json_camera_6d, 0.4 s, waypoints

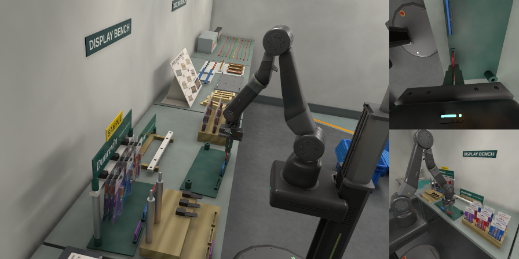R 161 98 1591, -10 88 47, -96 -21 19, 3. Base. Camera 880, 10 -88 -47
{"arm": {"position": [0.161, 0.098, 1.591], "rotation": [-0.267, 0.432, -0.861, -0.958, -0.212, 0.191], "gripper": 0.003}, "base": [0.000, 0.000, 0.000]}

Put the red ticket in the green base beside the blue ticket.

{"arm": {"position": [0.160, 0.109, 1.596], "rotation": [-0.267, 0.432, -0.861, -0.959, -0.212, 0.191], "gripper": 0.000}, "base": [0.000, 0.000, 0.000]}
